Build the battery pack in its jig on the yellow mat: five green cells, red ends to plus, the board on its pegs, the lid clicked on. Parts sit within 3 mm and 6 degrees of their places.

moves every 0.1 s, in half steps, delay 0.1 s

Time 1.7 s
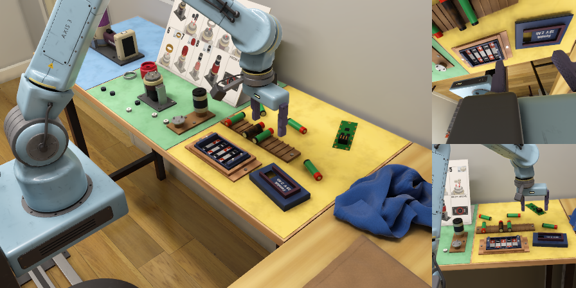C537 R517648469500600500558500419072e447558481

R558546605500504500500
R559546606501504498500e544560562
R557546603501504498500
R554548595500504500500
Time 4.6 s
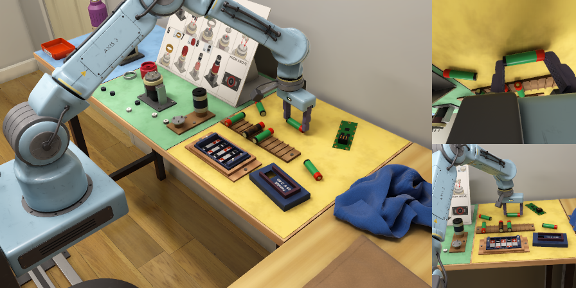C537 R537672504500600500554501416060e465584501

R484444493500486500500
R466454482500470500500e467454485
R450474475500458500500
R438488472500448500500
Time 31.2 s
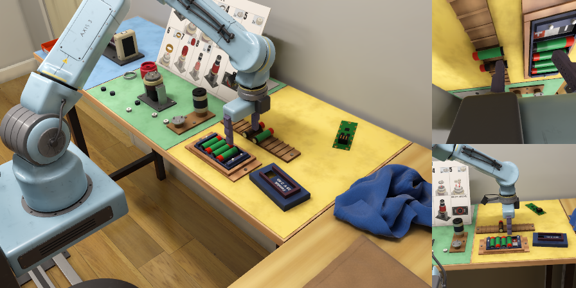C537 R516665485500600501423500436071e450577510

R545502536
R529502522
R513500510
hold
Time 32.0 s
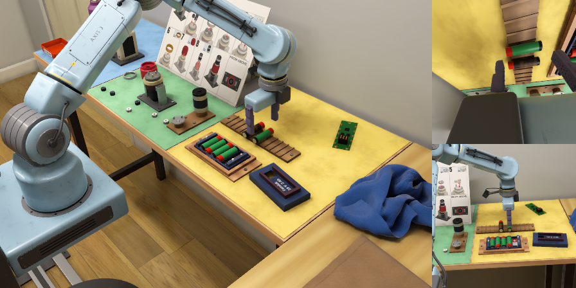C537 R525665492500600501423501436071e454581512

R498526499
R498524499500500500497
R498520499
R499512497
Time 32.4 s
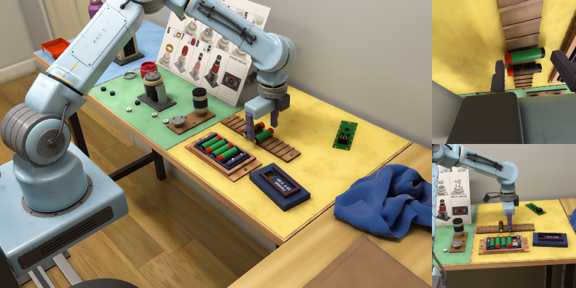C537 R525671491500600501423500436068e455584513

R499506497
R500502500
hold
R500498500500500500482
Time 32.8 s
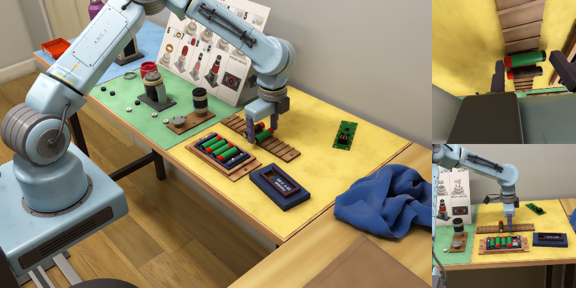C537 R525672491500600501423500436068e456585513

R500500500
hold
hold
hold
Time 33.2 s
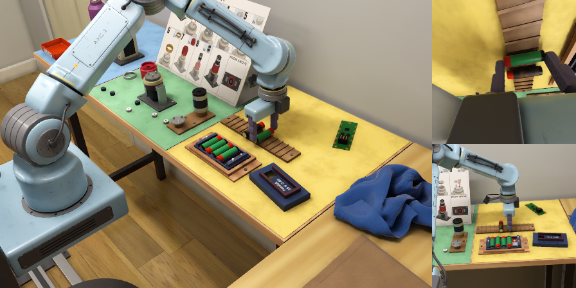C537 R525671491500600501423500436061e456585513

hold
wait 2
R500490500
R498478499
R491460491
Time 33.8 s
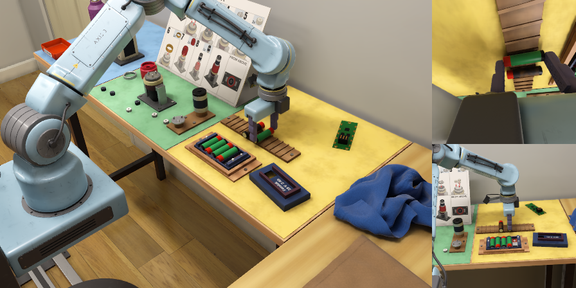C537 R525671491500600501423500436060e455584513

R482452481
R465462462
R449482444
R438500432
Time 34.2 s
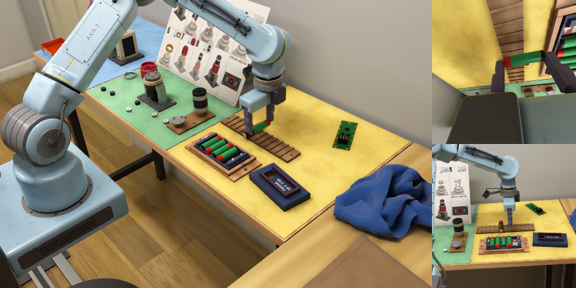C537 R519662485500600501423501436060e450575508

R436510429e483470479
R448518441
R462522458
R479518477
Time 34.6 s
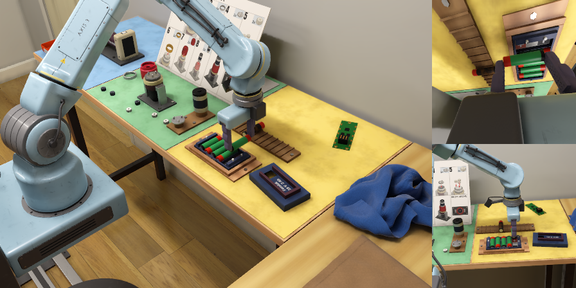C537 R507665472500600501423501436060e448570504

R491510491
R499504497
hold
R500500500
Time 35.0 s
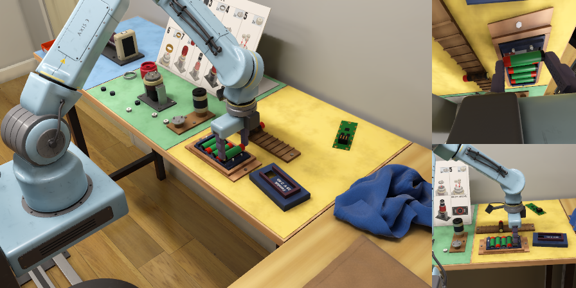C537 R505667469500600501423500436060e448570504

hold
hold
R500506500
R500512500
R500518500
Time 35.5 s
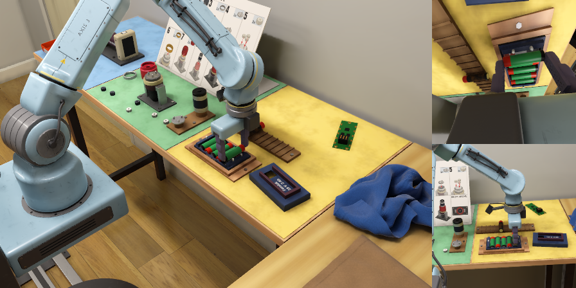C537 R505668469500600501423501436060e449570504

R498522499
R500526500501500498500
R500526500502500496500
R500520500
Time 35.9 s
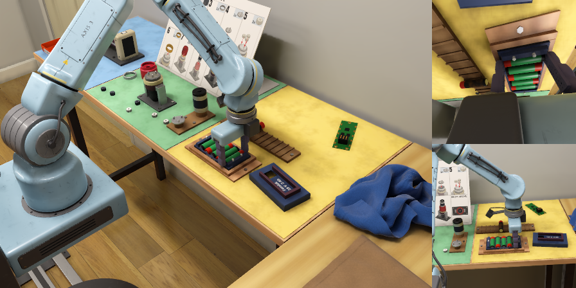C537 R505672469500600501423501436060e451572504

hold
hold
R500510500
R500502500500500500510
R501500498500500500508
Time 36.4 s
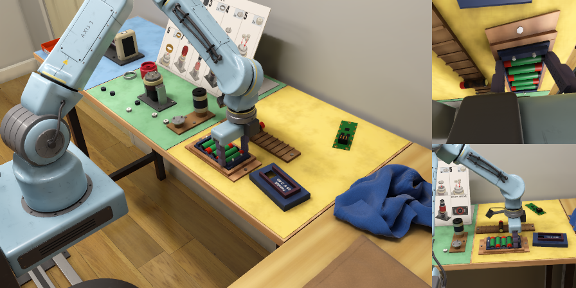C537 R505672469500600501423500436061e450572505

R501498498
hold
hold
hold
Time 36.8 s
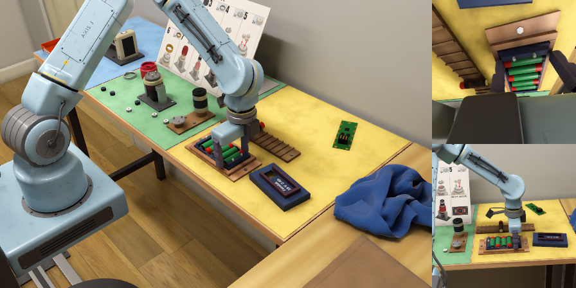C537 R505672469500600501423500436068e451572504

R502490501
R504482502
R505472502498498499500
R507468503498494499470
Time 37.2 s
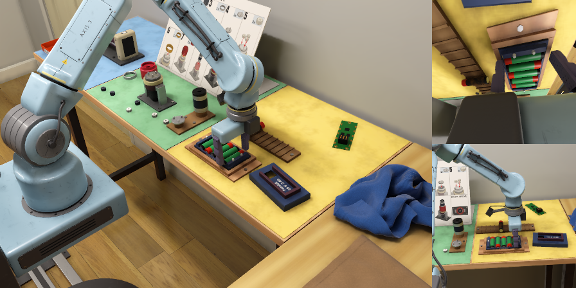C537 R506668469500600500423500436068e449571504

R516474503500484500500
R529484504500472500500
R545494507500456500500
R554500511500444500500
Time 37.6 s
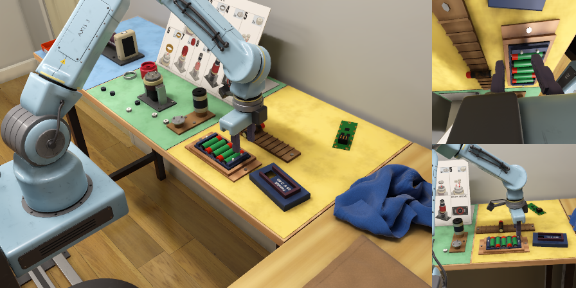C537 R511664471500600500438500421038e450569501

R561502510500438500500e536516479
R562500513500438500500
R562500513500438500500
R562500513500438500500
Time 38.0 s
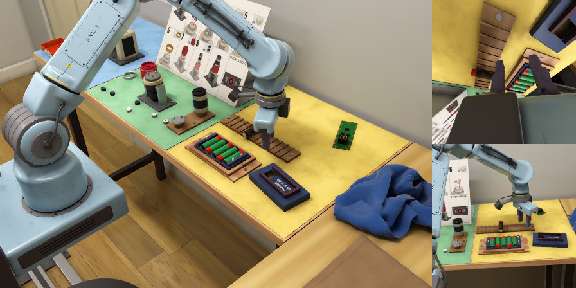C537 R525664474500600500481500402038e458573495

R562500513500438500500
R562500513498438499500
R561500510500438500500
R560500512501440498500
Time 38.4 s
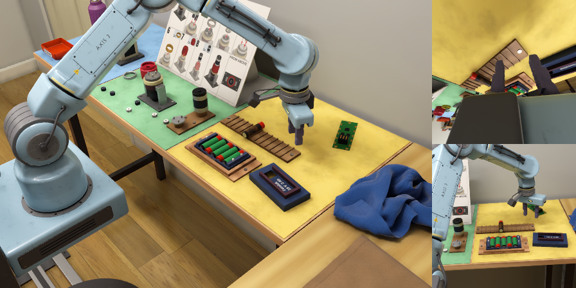C537 R539664477499600500529500404038e467579489

R561500510501440498500
R562500513500438500500
R563504511500438500500
R561510510500440500500
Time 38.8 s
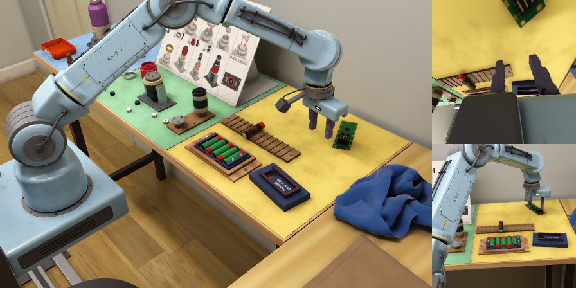C537 R552664479500600500569500427038e476587483

R557512510500444500500
R549512509500450500500
R534510507501464498500
R521508503501478498500
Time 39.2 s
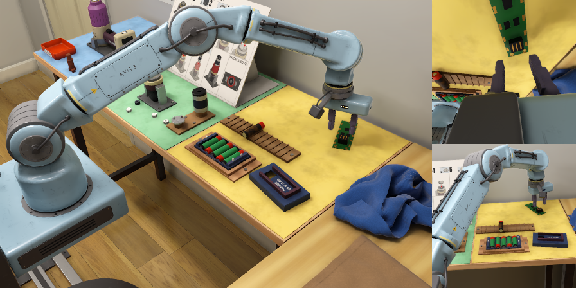C537 R562667481499600500589500455038e482597479

R508502501
R504500502500498500500
hold
hold
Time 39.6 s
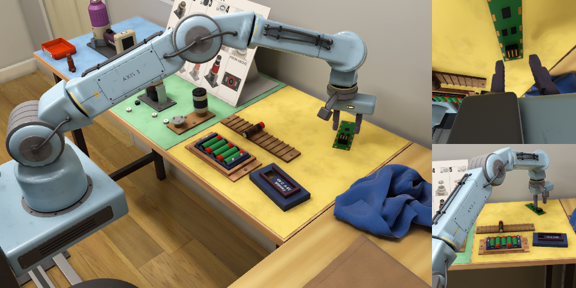C537 R564667482500600500592500461038e484601478

R500512500
R503524499
R503532499
R503530499500500500491
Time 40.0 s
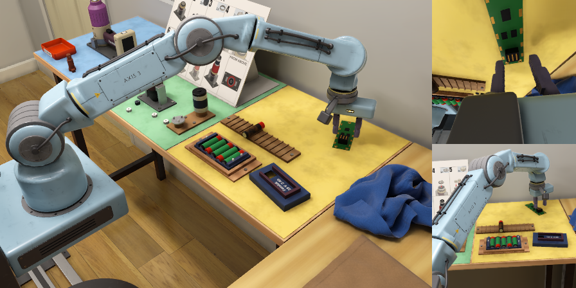C537 R564671482500600500592500461038e485602478

R502524501
R503516499
hold
R500500500
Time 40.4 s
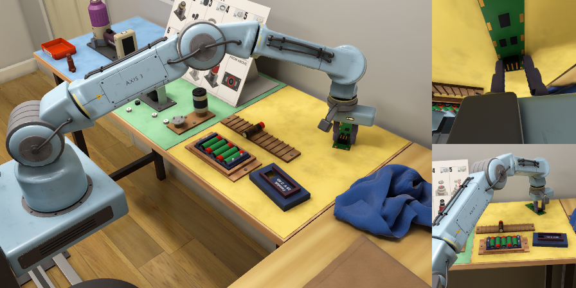C537 R565675481500600500592500461029e486605478

R500500500500500500470
hold
hold
hold
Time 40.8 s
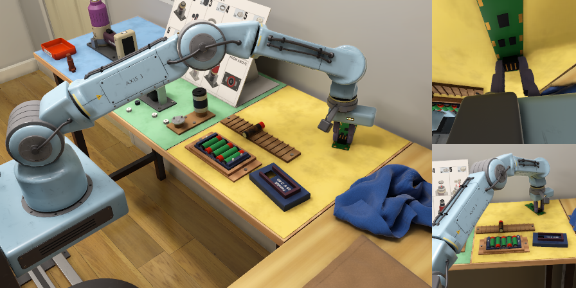C537 R565675481500600500592500461021e486605478

hold
hold
R500488500e497498507
R497474501
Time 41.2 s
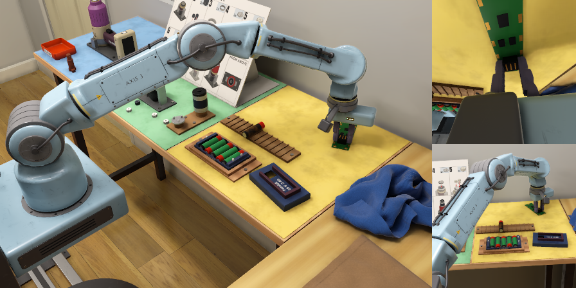C537 R565674481499600500592500460021e486605478

R489454499500494500500
R474442495500488500500
R450454488500478500500
R430472484500468500500
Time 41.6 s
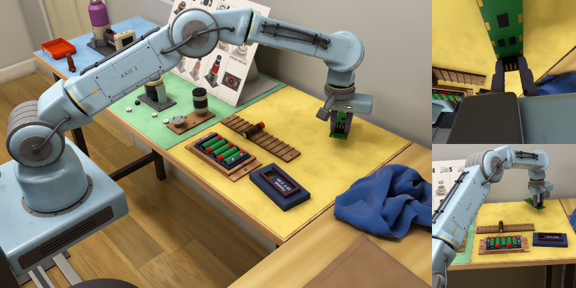C537 R559664480500600500595500469021e480593478

R414490481500460500500
R404496478500456500500
R398498478499454502500
R397500475499452502500
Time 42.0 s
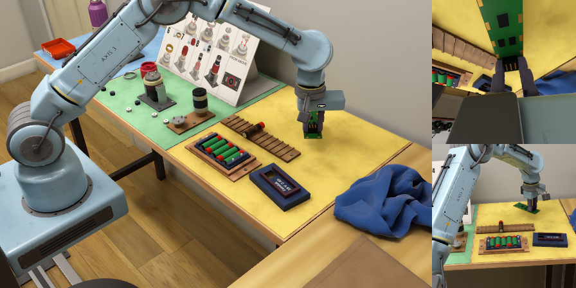C537 R542663476500600500600500496021e471578477

R395502474500452500500
R395500474500452500500
R396500477499452502500e441446475
R396502477499452502500e441452475
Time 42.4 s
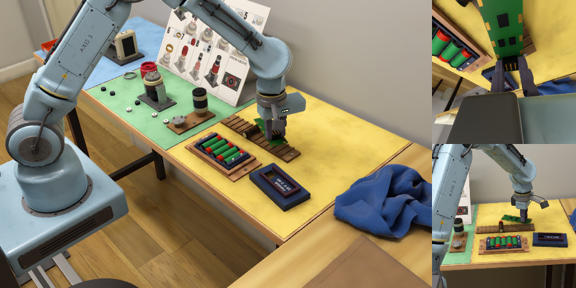C537 R516663470500600500593500537021e454560469

R403504478499456502500e445458475
R412504480500460500500
R436506486500470500500
R458508490499482502500
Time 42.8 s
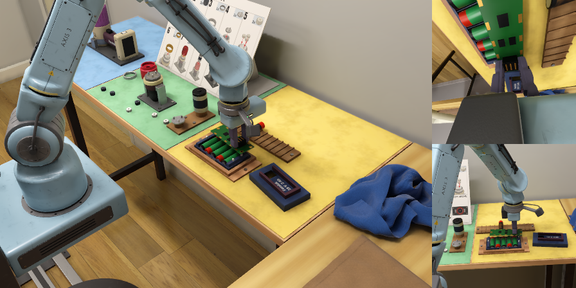C537 R498664465501600500578500563021e444552464

R483506494499492502500
R494504499
R500502500
hold
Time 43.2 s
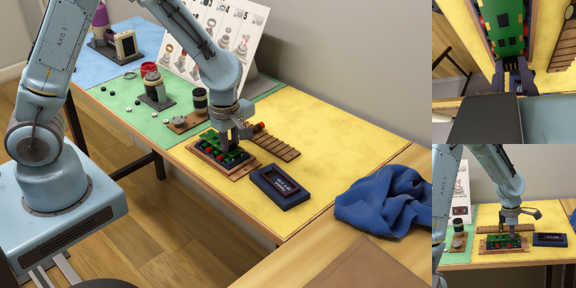C537 R495665465500600500576500565021e443552463

hold
R500500500
hold
R499506502
R499510502502498501500
R499512502
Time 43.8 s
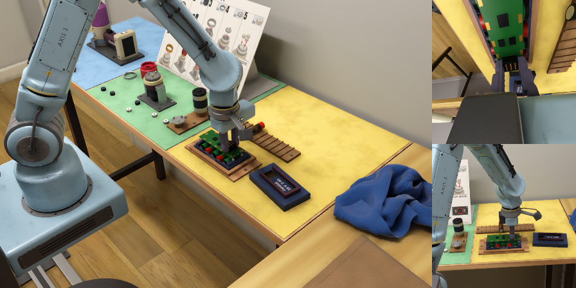C537 R495666465500600500575500566021e444552463

R500512500
R500512500
R498510499
hold
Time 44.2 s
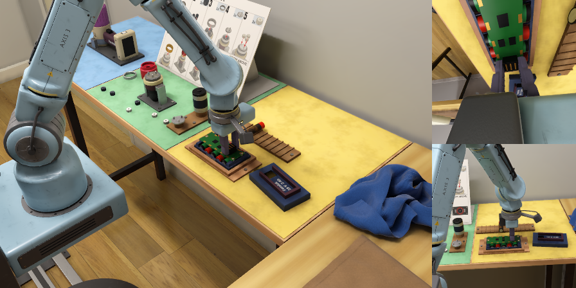C537 R495669465499600500575500566021e446553463

R500502500
hold
hold
R500500500500500500510
R500500500500500500508
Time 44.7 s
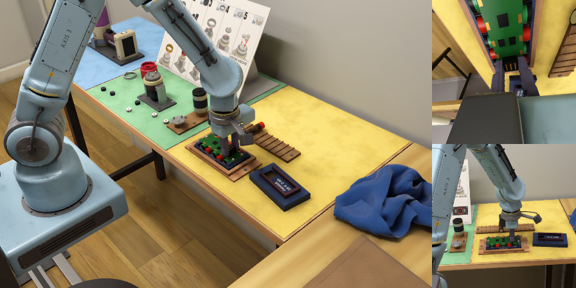C537 R495669465500600500575500566021e446553463

hold
hold
hold
hold
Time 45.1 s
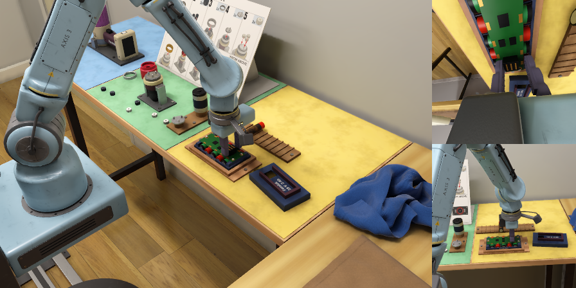C537 R495669465499600500575500566031e446553463

hold
hold
hold
R498492499
R497484497
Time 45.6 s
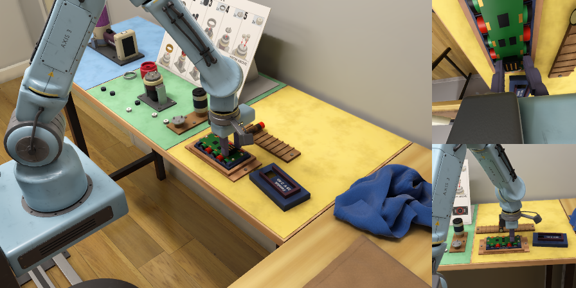C537 R495668465499600500575500566029e445553463

R497474497
R499468497500500500528
R506474492500502500500
R518486480500504500500
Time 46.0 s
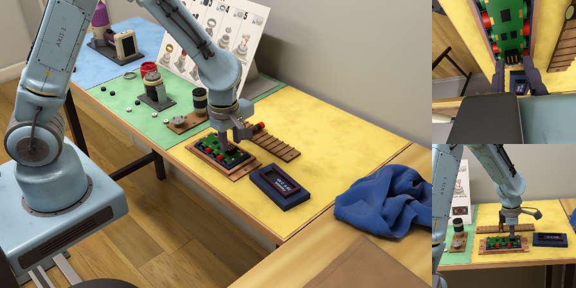C537 R495663464500600500575500566034e441551462

R535496461500506500500
R547502445500510500500
R557506432500514500500
R564510426500514500500
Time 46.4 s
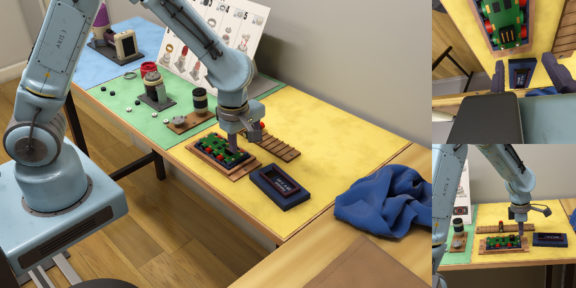C537 R503662455500600500579500561057e448554457

R562516427500514500500e551536475
R553518436500512500500e547534479
R539514454500508500500
R523508473500504500500
